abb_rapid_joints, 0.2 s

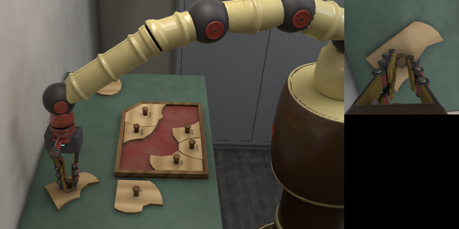R joints -22 68 13 39 0 59 108, 789 315 38, 0 1 -100, -100 -7 0, 18. Torso joints 307. Base. Camera 421 1281 1017, 7 -80 -59, -99 -11 4
MoveAbsJ [-22.4,67.9,13.4,39.1,0.4,59.0,108.2], vmax, fine, tool0;
g_MoveTo 18.3;
Set_torso [307.0];
Set_base [0.0,0.0,0.0];

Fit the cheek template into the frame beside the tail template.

MoveAbsJ [-22.3,65.5,13.6,40.5,0.3,59.8,107.7], vmax, fine, tool0;
g_MoveTo 0.9;
Set_base [0.1,-0.2,0.0];
